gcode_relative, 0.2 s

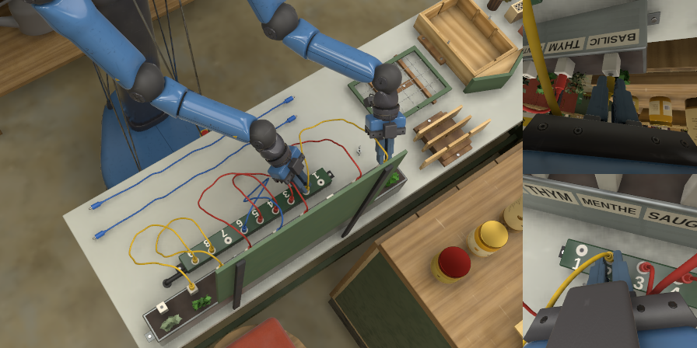R 618 152 59, 59 28 -76, 43 -90 0, 12. L 693 351 154, 60 -27 -76, 42 91 1, 12. Base. Camera 997 -348 1620, -28 25 -93, 56 83 6

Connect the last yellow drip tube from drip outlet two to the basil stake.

T1 G91 G1 X-0.3 Y0.0 Z-8.5 A0.0 B0.0 C0.0 S0.0
T2 G91 G1 X-0.3 Y0.0 Z-8.0 A0.0 B0.0 C0.0 S0.0
